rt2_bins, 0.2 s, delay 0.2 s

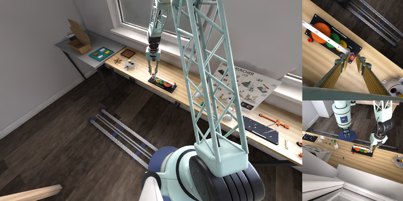R 840 234 97, 0 0 -100, 6 100 0, 32. Base. Camera 49 213 804, 54 3 -84, 5 -100 0

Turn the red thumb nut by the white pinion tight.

0 128 128 128 128 128 190 209 128 128 128
